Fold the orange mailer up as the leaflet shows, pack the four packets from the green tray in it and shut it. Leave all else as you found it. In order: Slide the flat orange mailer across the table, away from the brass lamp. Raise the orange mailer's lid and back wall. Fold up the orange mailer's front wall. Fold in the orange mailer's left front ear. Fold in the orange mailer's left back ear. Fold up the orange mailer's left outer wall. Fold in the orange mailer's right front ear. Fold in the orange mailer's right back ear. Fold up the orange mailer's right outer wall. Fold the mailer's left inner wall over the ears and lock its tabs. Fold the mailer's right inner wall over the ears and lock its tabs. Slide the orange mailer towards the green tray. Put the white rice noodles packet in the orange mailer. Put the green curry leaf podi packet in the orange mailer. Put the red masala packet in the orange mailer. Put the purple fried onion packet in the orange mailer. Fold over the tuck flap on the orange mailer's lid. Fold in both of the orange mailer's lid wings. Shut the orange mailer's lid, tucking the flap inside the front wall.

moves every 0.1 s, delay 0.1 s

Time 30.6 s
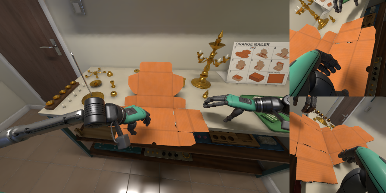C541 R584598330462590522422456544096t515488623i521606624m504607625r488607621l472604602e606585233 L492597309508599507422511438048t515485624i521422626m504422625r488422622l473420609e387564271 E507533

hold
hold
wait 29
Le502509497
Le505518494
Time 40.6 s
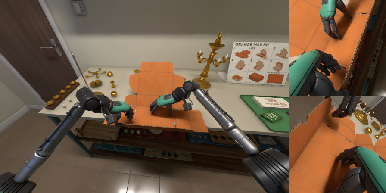C541 R521613342498600502402498521088t515495625i521596626m504599625r488599622l472599605e582584267 L472604327494600494431492428048t516485624i521422626m504422625r488422622l473420609e408593263 E507533

Rm500494501 L524493526503484498500
Rt501517502i500493501m500495501 L527497517506484497500t500497500
Rt501514502i500495501 L527502509507485496500
Rt501511501i500496500 L525506503508485495500t501496500
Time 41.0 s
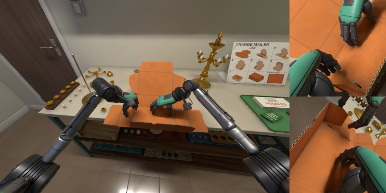C541 R521613342499600502402499521083t514498626i521594626m504599625r488599622l472599605e582584267 L482602337498600498449497414049t514486624i521422626m504422625r488422622l473420609e417595268 E507533

Rt501509501i500497500m500496500 L523511496508485496500
Rt501508501i500498500 L520513490508486497500
Rt501508501m500497501 L513509493505491498500t502498500
Rt501505501i500500501m500498501 L503501498501498499500t502499500
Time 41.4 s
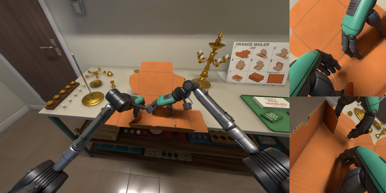C541 R521613342499600502402499521084t514497625i521594626m504598625r488599622l472599605e582584267 L491606335503600509468510406046t514483624i521422626m504422625r488422622l473420609e422600263 E507533

Rt501503500i500501500m500499501 L488490506498507501500t502500500
Rt501501500i500502500 L475480511495514502500
Rt501502500 L466479512493517502500t501502500
Rt501501500 L462483513491515502500t500502500
